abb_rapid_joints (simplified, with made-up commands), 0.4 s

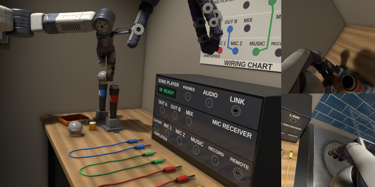R joints 90 14 -69 82 -127 93 -120, 644 -2 349, 0 0 -100, 100 0 0, 96, tips 15 -12 123, 21 106 124, 4 106 125, -13 107 122, -28 104 102. L joints 70 76 -66 90 48 -101 96, 502 603 234, 0 0 -100, -2 -100 0, 20, tips 16 -31 123, 24 -66 125, 6 -65 124, -10 -40 61, -21 -39 54. Torso joints 750. Camera 583 -385 334, 5 98 -17, 100 -4 6
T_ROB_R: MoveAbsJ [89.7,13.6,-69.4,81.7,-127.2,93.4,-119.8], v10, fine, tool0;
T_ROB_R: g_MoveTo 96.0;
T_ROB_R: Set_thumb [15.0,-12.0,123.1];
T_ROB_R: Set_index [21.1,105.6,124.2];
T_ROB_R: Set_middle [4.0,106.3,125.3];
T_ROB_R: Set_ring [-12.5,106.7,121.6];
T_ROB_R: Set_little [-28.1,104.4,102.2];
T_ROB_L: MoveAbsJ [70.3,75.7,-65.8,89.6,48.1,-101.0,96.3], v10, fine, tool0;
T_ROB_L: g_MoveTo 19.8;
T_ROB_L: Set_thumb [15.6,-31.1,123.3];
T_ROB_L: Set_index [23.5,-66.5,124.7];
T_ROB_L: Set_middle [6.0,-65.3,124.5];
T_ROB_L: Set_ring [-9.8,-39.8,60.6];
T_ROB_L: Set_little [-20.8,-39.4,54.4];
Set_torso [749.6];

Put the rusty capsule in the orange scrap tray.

T_ROB_R: MoveAbsJ [89.7,13.5,-69.4,81.4,-127.2,93.3,-120.0], v10, fine, tool0;
T_ROB_L: MoveAbsJ [64.9,99.1,-75.8,105.7,53.5,-70.8,83.2], v300, fine, tool0;
T_ROB_L: g_MoveTo 4.8;
T_ROB_L: Set_thumb [18.5,-61.3,110.4];
T_ROB_L: Set_index [21.5,-49.6,119.7];
T_ROB_L: Set_middle [5.0,-50.4,118.5];
T_ROB_L: Set_ring [-9.8,-41.5,56.8];
T_ROB_L: Set_little [-21.1,-40.4,52.0];
